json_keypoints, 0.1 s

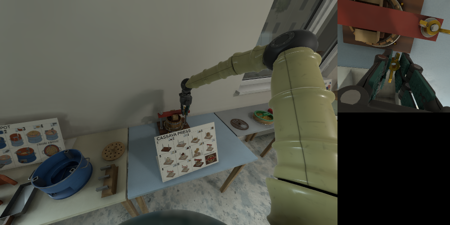R 837 -241 241, 0 0 -100, 0 -100 0, 17. Base. Camera 136 -13 779, 79 -11 -60, -14 -99 0
{"arm": {"points": [837.1, -240.7, 361.4, 837.3, -222.8, 241.3, 837.3, -259.8, 241.5]}, "base": [0.0, 0.0, 0.000]}

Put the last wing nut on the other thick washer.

{"arm": {"points": [843.5, -189.4, 376.6, 844.2, -179.4, 256.6, 843.3, -199.4, 256.6]}}
